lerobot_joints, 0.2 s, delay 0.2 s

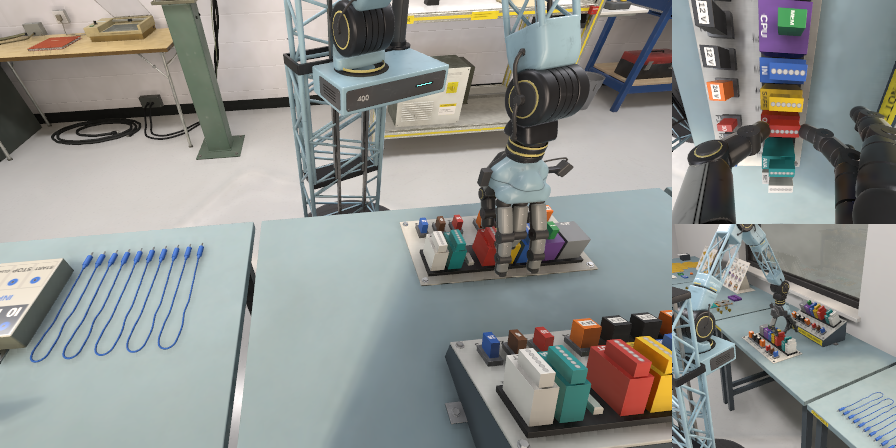R joints -3 34 -5 115 6 30 14, 654 -13 98, 3 0 -100, 94 -35 3, 36, tips 0 -30 175, 30 95 176, 0 29 177, -30 95 177. Torso joints 517. Camera 964 -509 585, -67 30 -68, 44 90 -3
{"j1.pos": -2.8, "j2.pos": 33.9, "j3.pos": -5.0, "j4.pos": 115.3, "j5.pos": 5.7, "j6.pos": 29.5, "j7.pos": 14.3, "grip.pos": 24, "thumb_x.pos": 0.0, "thumb_y.pos": -30.3, "thumb_z.pos": 174.8, "index_x.pos": 30.3, "index_y.pos": 94.8, "index_z.pos": 176.1, "middle_x.pos": 0.0, "middle_y.pos": 29.4, "middle_z.pos": 177.2, "ring_x.pos": -30.3, "ring_y.pos": 94.9, "ring_z.pos": 176.7, "t1.pos": 517.3}

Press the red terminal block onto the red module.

{"j1.pos": -2.9, "j2.pos": 33.6, "j3.pos": -5.1, "j4.pos": 115.3, "j5.pos": 5.6, "j6.pos": 29.8, "j7.pos": 14.4, "grip.pos": 26, "thumb_x.pos": 0.0, "thumb_y.pos": -32.5, "thumb_z.pos": 174.9, "index_x.pos": 30.3, "index_y.pos": 94.5, "index_z.pos": 176.2, "middle_x.pos": 0.0, "middle_y.pos": 30.4, "middle_z.pos": 177.2, "ring_x.pos": -30.3, "ring_y.pos": 95.4, "ring_z.pos": 175.9, "t1.pos": 517.3}
